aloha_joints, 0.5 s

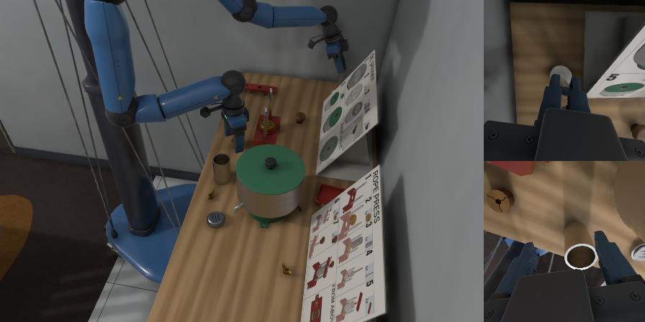R joints -26 -12 115 0 -103 -8, 334 -94 144, 0 0 -100, 56 -83 0, 76. L joints 23 32 54 13 -66 -36, 661 410 137, 38 -6 -92, -17 -99 -1, 13. Torso joints 830. Base. Camera 565 -1095 1083, -14 69 -71, 98 20 0
[0.397, 0.556, 0.934, 0.225, -1.155, -0.623, 0.14, -0.448, -0.202, 2.001, -0.001, -1.799, -0.143, 0.81, 0.830, 0.000, 0.000, 0.000]

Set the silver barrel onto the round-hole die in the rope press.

[0.397, 0.523, 1.096, 0.213, -1.286, -0.591, 0.00, -0.405, -0.271, 2.045, 0.000, -1.773, -0.162, 0.81, 0.830, 0.000, 0.000, 0.000]
